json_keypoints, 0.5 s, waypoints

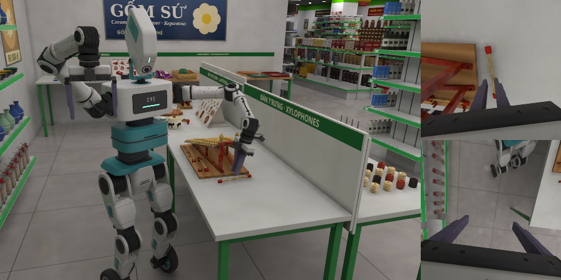R 420 -429 447, 0 0 -100, 50 87 0, 128. L 484 263 52, -21 -14 -97, 93 -33 -15, 19. Base. Camera 1503 -956 739, -67 68 -31, 71 71 2
{"right": {"points": [419.4, -429.5, 567.0, 382.6, -493.2, 446.7, 456.4, -364.9, 447.3]}, "left": {"points": [509.6, 280.2, 168.4, 502.6, 256.4, 49.4, 466.1, 269.5, 55.4]}, "base": [0.0, 0.0, 0.000]}

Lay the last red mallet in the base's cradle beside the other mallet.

{"left": {"points": [511.8, 281.4, 134.1, 504.4, 257.7, 15.1, 467.9, 270.8, 21.2]}, "base": [-0.3, 0.0, 0.000]}
